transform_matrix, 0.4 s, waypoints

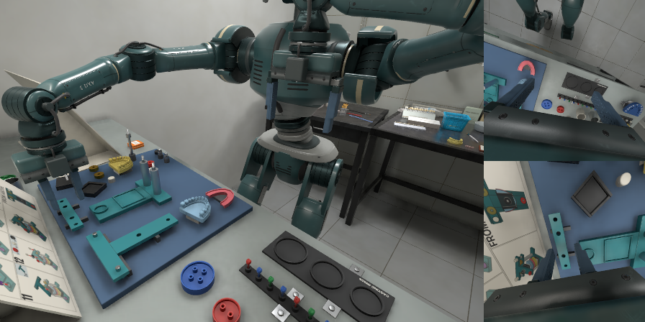R 628 -223 916, -1 1 -100, -100 8 1, 38. L 317 155 1105, 0 0 -100, 0 100 0, 110. Base. Camera 759 342 1249, -72 -52 -46, -60 80 3
right matrix: -0.083 -0.996 -0.012 0.628 -0.997 0.083 0.006 -0.223 -0.005 0.013 -1.000 0.916; gripper: 0.038
left matrix: -1.000 -0.001 0.000 0.317 -0.001 1.000 0.000 0.155 0.000 0.000 -1.000 1.105; gripper: 0.110
base: 0.000 0.000 0.000

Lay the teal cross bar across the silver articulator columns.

right matrix: -0.122 -0.992 -0.008 0.634 -0.993 0.122 -0.001 -0.224 0.002 0.008 -1.000 0.909
left matrix: -1.000 -0.001 -0.001 0.317 -0.001 1.000 -0.001 0.155 0.001 -0.001 -1.000 1.105
